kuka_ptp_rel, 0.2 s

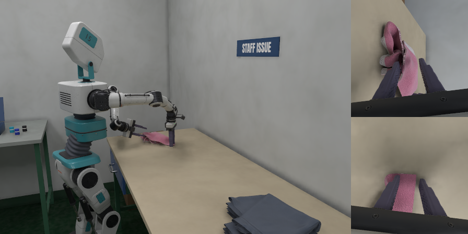R joints 89 16 -117 54 106 -64 -91, 604 -158 814, 5 3 -100, -81 -59 -6, 46. L joints 88 0 -133 112 17 -100 49, 497 37 884, 92 7 -37, 37 2 93, 45. Torso joints 374. Base. Camera -674 -1685 1441, 64 74 -21, 76 -65 -2

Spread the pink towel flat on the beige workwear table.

R: PTP_REL {A1 -0.10, A2 -0.08, A3 0.02, A4 -0.20, A5 0.01, A6 -0.01, A7 -0.10}
R: GRIP(45.7)
L: PTP_REL {A1 0.17, A2 0.16, A3 0.08, A4 -0.10, A5 0.02, A6 0.30, A7 -0.15}
